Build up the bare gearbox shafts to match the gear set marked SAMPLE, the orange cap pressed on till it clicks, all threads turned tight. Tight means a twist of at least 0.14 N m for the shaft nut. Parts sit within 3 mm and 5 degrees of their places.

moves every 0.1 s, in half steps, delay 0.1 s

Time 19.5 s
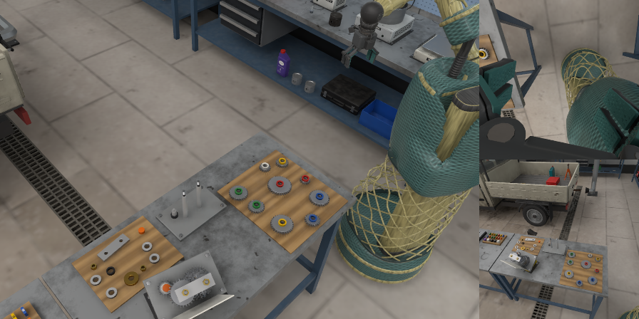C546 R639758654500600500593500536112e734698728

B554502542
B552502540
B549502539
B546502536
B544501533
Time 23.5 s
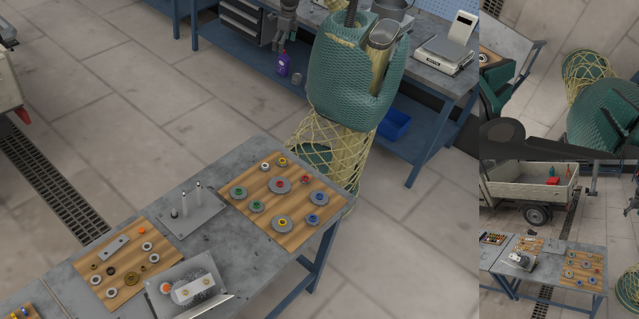C546 R561758682500600500548500587112e586698800

B565502540
B567503542
B569503543
B570503541
B571503542
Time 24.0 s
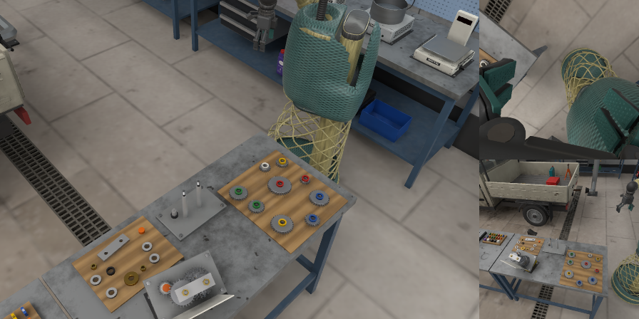C546 R538758683500600500534500594112e545698803

R502500499 B573503544
B574503545
B575503546
B576504546
B576504547
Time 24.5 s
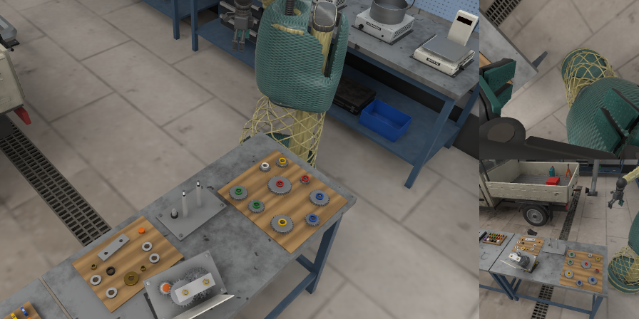C546 R513758680500600500518500598112e500698800

B577503545
B577503545
B578504548
B577504547
B577503545
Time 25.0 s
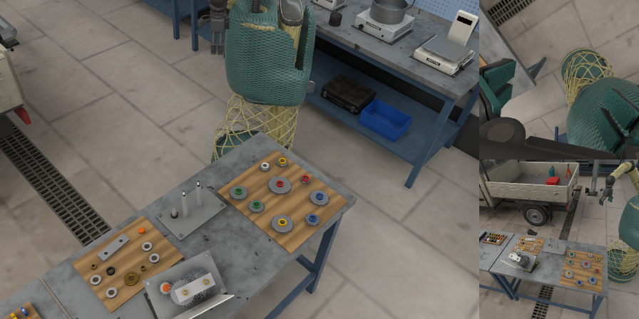C546 R490758674500600500501500600112e453698788

B577503545
B577504547
B576504546
B575503543
B574503543
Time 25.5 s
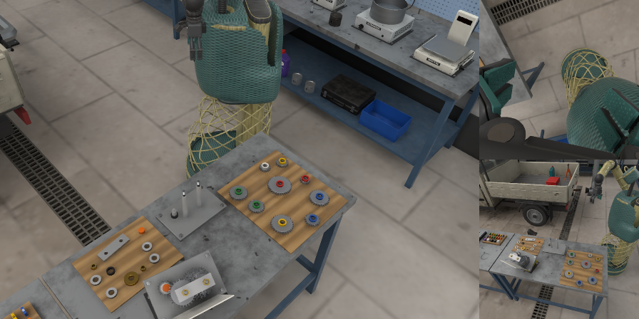C546 R464758661500600500482500598112e409698768

B574503544
B572503543
B571503543
B569503541
B569503540
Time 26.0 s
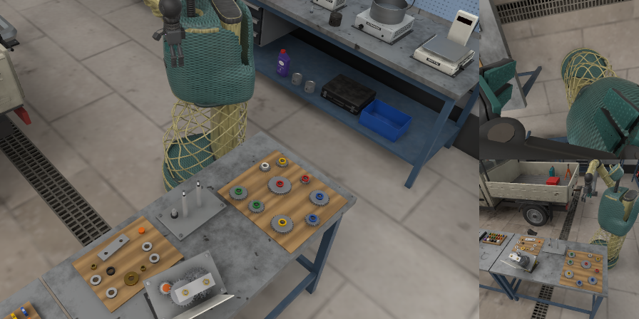C546 R444758646500600500466500594112e372698743

B567503538
B564502537
B562502536
B560502536
B558502534
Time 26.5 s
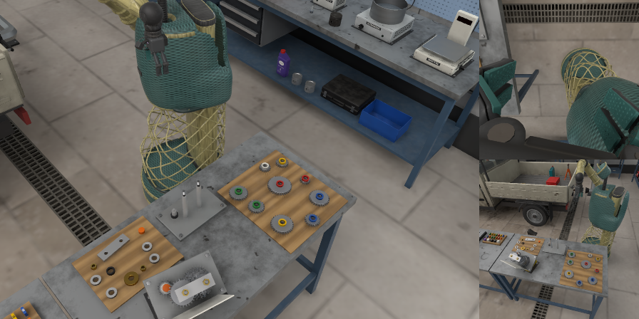C546 R429758630500600500452500588112e342698714

B556502532
B554502531
B551501529
B548501527
B546501528
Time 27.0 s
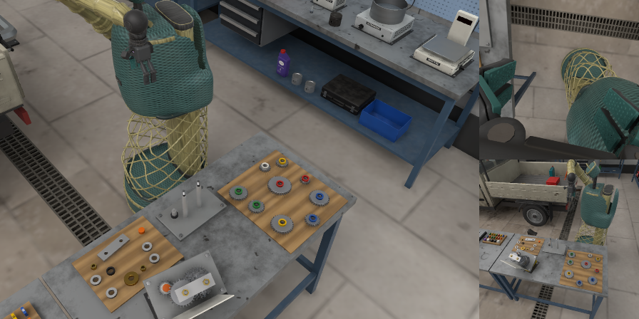C546 R417758615500600500442500581112e321698687

B543501526
B540501523
B537501522
B534501520
B530501517
